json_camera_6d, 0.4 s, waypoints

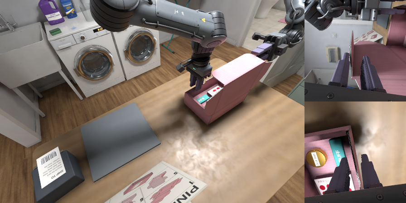R 200 -73 665, 10 64 76, -53 -61 59, 25. L 387 -169 541, -84 46 -28, 18 73 66, 25. Base. Camera 1418, -9 -64 -76
{"right": {"position": [0.200, -0.073, 0.665], "rotation": [-0.844, 0.457, -0.281, -0.528, -0.613, 0.588], "gripper": 0.025}, "left": {"position": [0.387, -0.169, 0.541], "rotation": [-0.508, -0.509, 0.695, 0.177, 0.728, 0.662], "gripper": 0.025}, "base": [0.000, 0.000, 0.000]}

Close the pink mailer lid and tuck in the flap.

{"right": {"position": [0.165, -0.082, 0.591], "rotation": [-0.828, 0.524, -0.199, -0.529, -0.614, 0.586], "gripper": 0.025}, "left": {"position": [0.414, -0.184, 0.538], "rotation": [-0.349, -0.510, 0.786, 0.333, 0.716, 0.613], "gripper": 0.025}, "base": [0.000, 0.000, 0.000]}
